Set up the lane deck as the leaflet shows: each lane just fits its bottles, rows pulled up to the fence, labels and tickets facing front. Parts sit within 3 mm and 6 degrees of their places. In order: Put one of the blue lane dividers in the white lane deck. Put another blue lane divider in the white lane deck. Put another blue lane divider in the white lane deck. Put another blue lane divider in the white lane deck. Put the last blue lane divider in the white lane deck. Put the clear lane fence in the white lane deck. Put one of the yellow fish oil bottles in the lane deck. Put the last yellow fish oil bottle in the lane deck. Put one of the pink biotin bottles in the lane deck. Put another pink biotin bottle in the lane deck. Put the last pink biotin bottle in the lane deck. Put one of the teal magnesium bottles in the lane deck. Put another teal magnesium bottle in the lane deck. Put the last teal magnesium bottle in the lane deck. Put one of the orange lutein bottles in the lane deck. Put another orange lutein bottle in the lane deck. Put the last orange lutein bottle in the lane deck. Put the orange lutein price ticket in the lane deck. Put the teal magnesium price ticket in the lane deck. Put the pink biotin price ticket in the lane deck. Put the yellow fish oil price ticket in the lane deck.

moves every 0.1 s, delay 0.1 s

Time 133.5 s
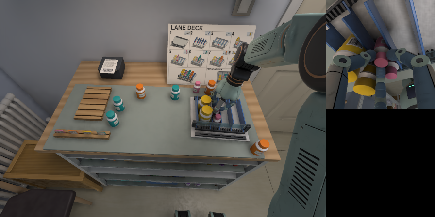C554 R558645355485598492544500410023t500482647i518511646m482510647e558529291 E503554

Rt500495500i503501501m497501500
Ri500500501m499501500
Ri499499500
hold
hold
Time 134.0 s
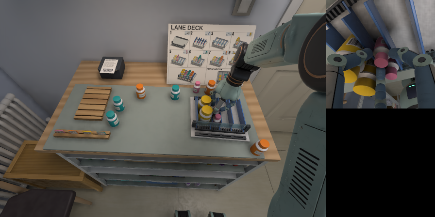C554 R558645355485598492544500410032t500476647i521512647m479512647e558529291 E503554

R500492500
R500482500
R500471499
R499465501
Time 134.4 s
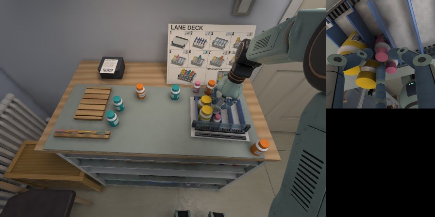C554 R558639355485599492544500410032t500476647i520511646m479512647e558528289 E503554

R498468506500496499500
R496474511500490499500t500495500i505503500m496502500
R494485516499481498500
R493495519499472497500
